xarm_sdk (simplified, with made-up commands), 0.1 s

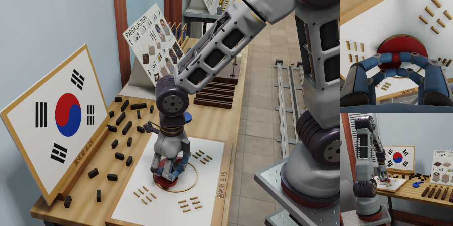R 690 -181 36, 0 0 -100, -91 -42 0, 9, tips 18 -13 130, 18 12 130, -18 6 129, -18 -6 129. Base. Camera 1004 362 666, -41 -72 -57, -87 49 0
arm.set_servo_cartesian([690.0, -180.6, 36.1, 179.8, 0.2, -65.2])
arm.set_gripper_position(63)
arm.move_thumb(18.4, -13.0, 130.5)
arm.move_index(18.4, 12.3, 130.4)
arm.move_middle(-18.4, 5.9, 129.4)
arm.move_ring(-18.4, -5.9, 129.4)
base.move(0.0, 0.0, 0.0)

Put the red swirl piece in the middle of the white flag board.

arm.set_servo_cartesian([689.1, -180.1, 34.1, 179.8, 0.1, -65.2])
arm.set_gripper_position(0)
arm.move_thumb(18.4, -7.4, 126.6)
arm.move_index(18.4, 2.7, 124.8)
arm.move_middle(-18.4, -2.3, 124.3)
arm.move_ring(-18.4, 2.3, 124.3)
base.move(-0.2, -0.2, 0.0)
